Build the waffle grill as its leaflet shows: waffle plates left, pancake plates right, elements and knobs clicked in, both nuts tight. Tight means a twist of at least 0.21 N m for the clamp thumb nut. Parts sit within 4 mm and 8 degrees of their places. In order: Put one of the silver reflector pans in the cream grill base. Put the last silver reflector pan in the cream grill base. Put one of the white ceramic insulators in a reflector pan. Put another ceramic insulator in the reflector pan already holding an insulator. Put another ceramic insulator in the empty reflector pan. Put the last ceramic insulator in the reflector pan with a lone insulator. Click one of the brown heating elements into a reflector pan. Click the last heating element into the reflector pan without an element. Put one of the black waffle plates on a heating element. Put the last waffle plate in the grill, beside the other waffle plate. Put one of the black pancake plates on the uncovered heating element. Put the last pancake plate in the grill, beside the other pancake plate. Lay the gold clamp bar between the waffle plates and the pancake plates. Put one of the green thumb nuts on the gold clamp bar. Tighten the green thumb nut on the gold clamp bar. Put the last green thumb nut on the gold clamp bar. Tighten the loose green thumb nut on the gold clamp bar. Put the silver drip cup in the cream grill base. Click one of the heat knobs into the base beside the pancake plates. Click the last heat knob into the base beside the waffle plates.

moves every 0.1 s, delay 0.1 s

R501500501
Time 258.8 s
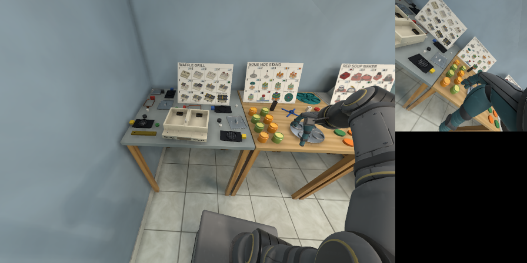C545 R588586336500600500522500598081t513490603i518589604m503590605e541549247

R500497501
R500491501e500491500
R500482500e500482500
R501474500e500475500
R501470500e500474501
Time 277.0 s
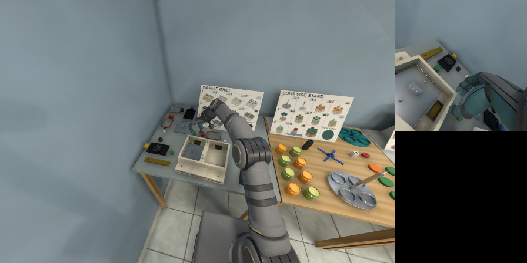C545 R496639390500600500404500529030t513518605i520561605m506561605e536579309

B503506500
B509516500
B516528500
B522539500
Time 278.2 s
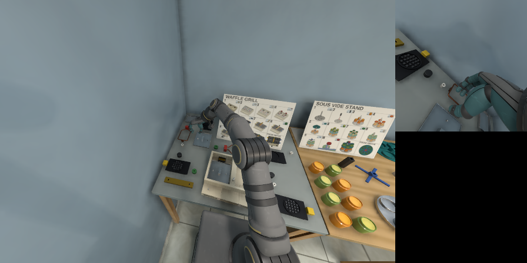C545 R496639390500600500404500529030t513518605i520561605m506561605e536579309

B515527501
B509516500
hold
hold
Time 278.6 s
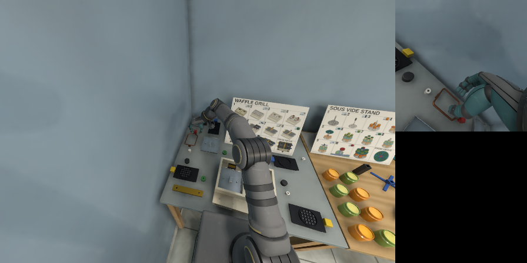C545 R497639390500600500404500529030t513518605i520561605m506561605e537579309

hold
hold
hold
hold
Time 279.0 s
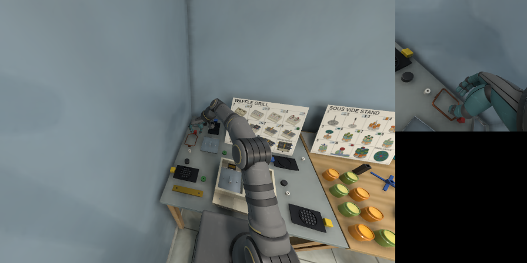C545 R496639390500600500404500529030t513518605i520561605m506561605e536579309

hold
R514505501
R527513503
R544522506
R551527507
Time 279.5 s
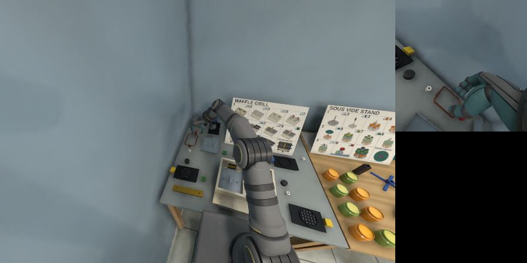C545 R500641390500600500404500529030t513518605i520561605m506561605e538579310

R549531506
R540532505
R525531503
R512526501
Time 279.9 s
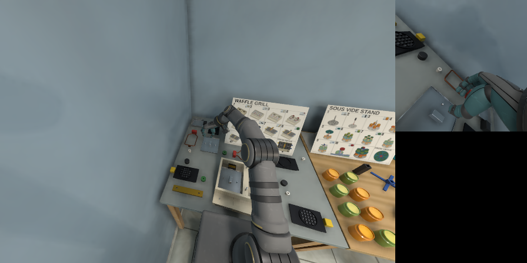C545 R516651393500600500404500529030t513518605i520561605m506561605e545583312

R504516500
hold
hold
hold
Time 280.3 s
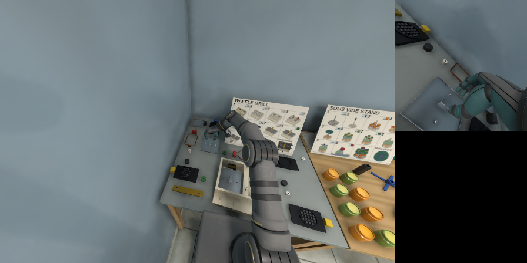C545 R519658393500600500404500529030t513518605i520561605m506561605e547587314

R501511500500497500500
R502521501500493501500
R502527501
R502523501500496500500
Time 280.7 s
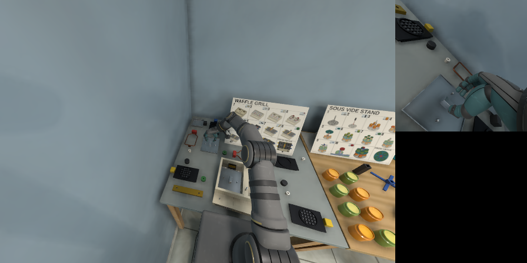C545 R519662393500600500403500525030t513518605i520561605m506561605e547590315

R501517500
R501513499
hold
R501504499
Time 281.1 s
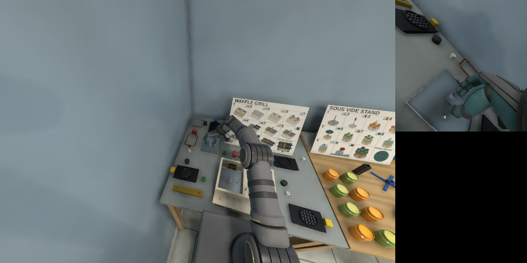C545 R519668393500600500403500523030t513518605i520561605m506561605e547595317

hold
R500500500
hold
Rt500504500i500497500m499498501
Rt500506500i500495500m499496501
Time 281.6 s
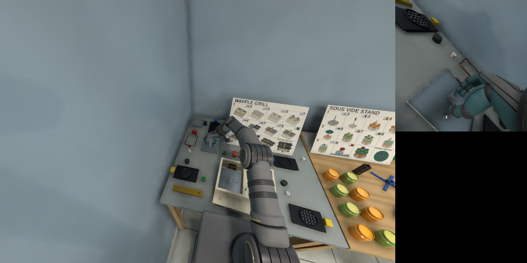C545 R519669393500600500403500523030t513518605i520560605m506561605e547595317

Rt500506500m500495500
Rt500505500i500495500m500494500
Rt500505500i500495500m500494500
Rt500505500i500495500m500495500
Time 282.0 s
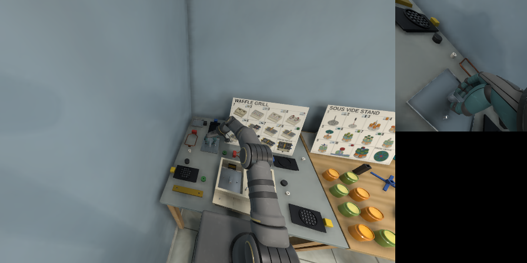C545 R519669393500600500403500523017t513525605i520554605m505555606e547595317

Rt500505500i500495500m500494500
Rt500506500i500495500m500494500
Rt500502499i500498500m500499499
Rt500508497i499497499m500497498
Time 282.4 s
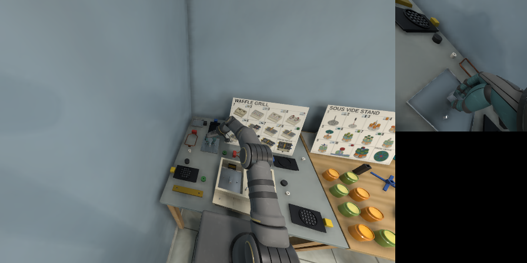C545 R519669393500600500403500523009t513528606i521550606m505550606e547595317

Rt501514495i498495498m500494497
Rt502518493i498492497m499492496
hold
Ri499492497m499491496
R501497500
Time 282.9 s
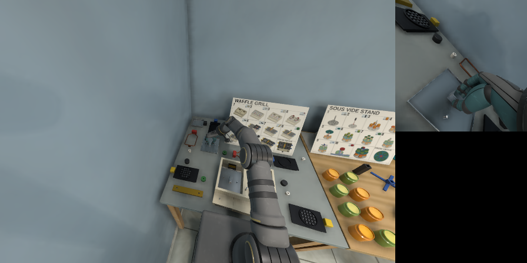C545 R519669393500600500403500523007t513530604i520550605m505550605e547595317

R501488500
R501476499
R503459498
R505446496
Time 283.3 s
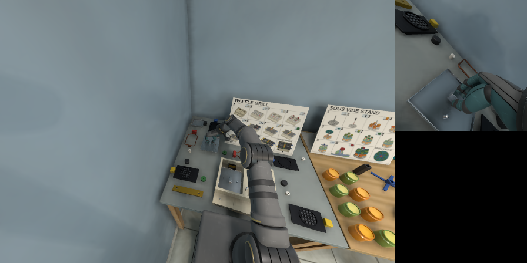C545 R519666393500600500403500523007t513530604i520550605m505549605e547593316

R512436492500501500500
R521435485
R535446474
R547462463499501501500e515456467
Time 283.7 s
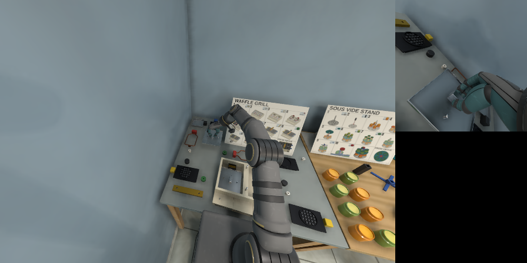C545 R522649392500600500403500523007t513530604i520550605m505549605e549582311

R553480453e515458463
R554491447499501500500
R551498442500501500500
R547500438
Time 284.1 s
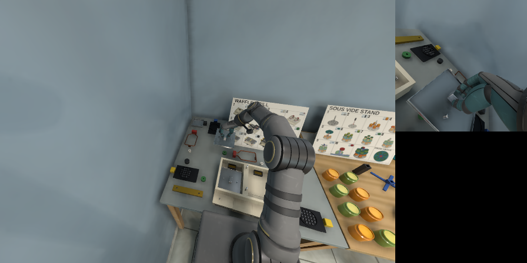C545 R539636376500600500403499525007t513530604i520550605m505549605e554567299

R542500434499501500500
R539500432499501500500
R537500430
R535502430499501500500t501516494m500492496
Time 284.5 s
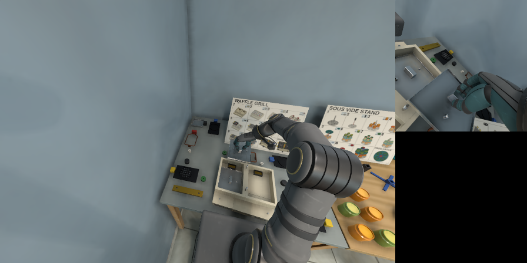C545 R555636354500600501404500526007t513530604i520550605m505549605e556557284

R533505431
R531511434499501500500
R527519443
R521525456
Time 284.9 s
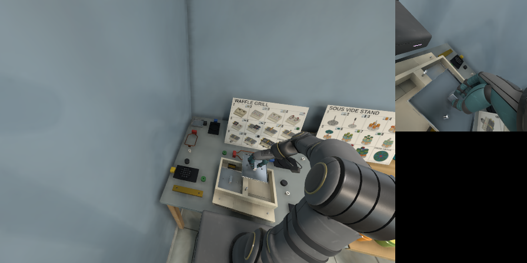C545 R566638330500600501404500528007t513530604i520550605m506549605e554551271

R513528473
R507526487
R503518496
hold
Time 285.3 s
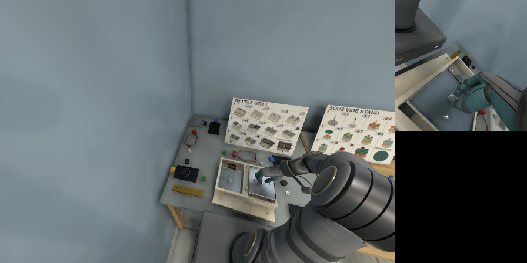C545 R572647318500600501404499528007t513530604i520550605m506549605e556551270

hold
hold
R500500500
R501502500500500501500
R501504500
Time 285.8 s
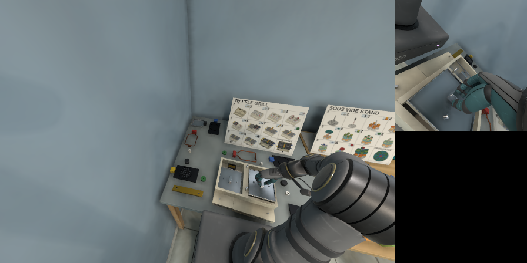C545 R572649318500600500404500528007t513530604i520550605m506549605e557552271

R501506500
R501510500
R500515500
R500518500
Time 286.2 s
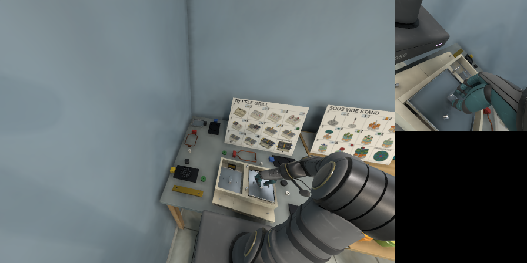C545 R572651318499600500404499528007t513530604i520550605m506549605e558552272

R500519501
R501519500
R501518500
R500512500
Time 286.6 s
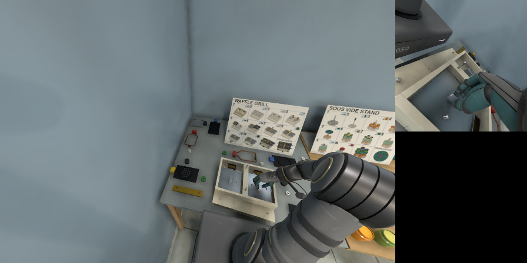C545 R572658318499600500404499528007t513530604i520550605m506549605e561554276

hold
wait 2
Rt500508498i499496499m499496499
Rt500500499i500499500m500499500
Rt500499500i500501500m500501500
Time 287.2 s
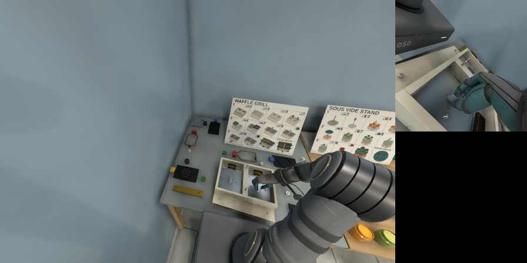C545 R572661318499600500404499528008t513529605i520550606m505550606e563555277

Rt500499500i500502500m500502500
Rt500499500i500503500m500503500
Rt500498500i500503500m500503500
Rt500492500i500508500m500508500
Rt500489500i500510500m500510500
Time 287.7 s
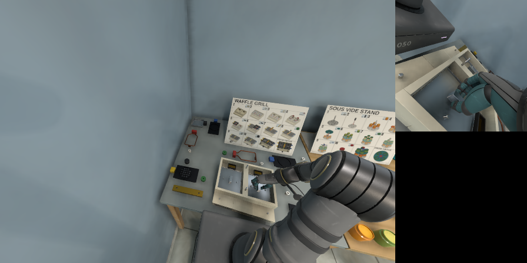C545 R572661318499600500404499528015t513526605i520553606m506553606e563555277

hold
hold
hold
hold
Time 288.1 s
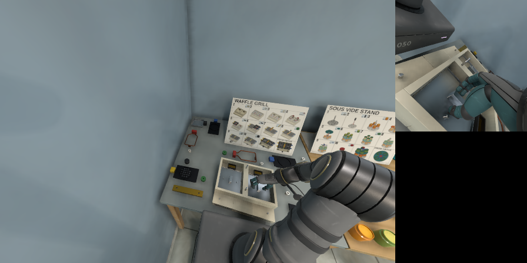C545 R572661318499600500404499528034t513516605i520562606m506562606e563555277

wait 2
R501495500
R501486500
R497474503499500501500
R489464509
